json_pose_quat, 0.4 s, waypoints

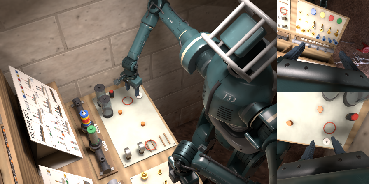R 260 -469 107, 0 0 -100, 35 -94 0, 52. L 406 199 413, 0 0 -100, 0 100 0, 110. Base. Camera 721 586 1530, -27 -57 -78, -88 48 -5
{"right": {"position": [0.260, -0.469, 0.107], "rotation": [0.002, 0.985, 0.175, -0.002], "gripper": 0.052}, "left": {"position": [0.406, 0.199, 0.413], "rotation": [0.000, 0.000, -1.000, 0.000], "gripper": 0.110}, "base": [0.000, 0.000, 0.000]}

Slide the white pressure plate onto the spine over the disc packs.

{"right": {"position": [0.212, -0.496, 0.051], "rotation": [0.001, 0.984, 0.180, 0.002]}}
